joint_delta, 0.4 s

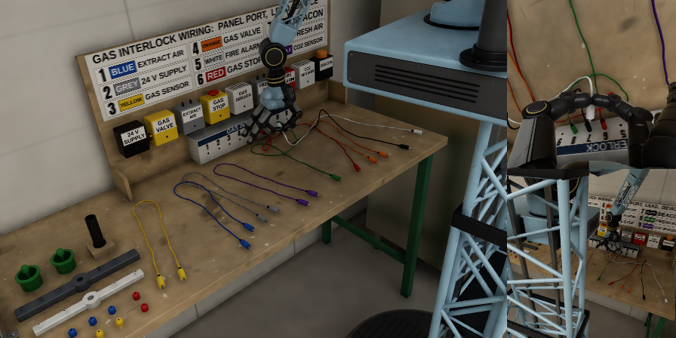R joints 31 73 29 101 -77 32 -13, 662 -105 87, -2 -6 -100, 43 90 -7, 0, tips 0 -13 157, 30 126 155, 0 9 159, -30 126 155. Torso joints 830. Base. Camera -261 834 757, 65 -55 -53, -69 -72 -9

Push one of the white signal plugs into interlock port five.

R474560527419480538294500t500502499m500497498r500500500 B500500500
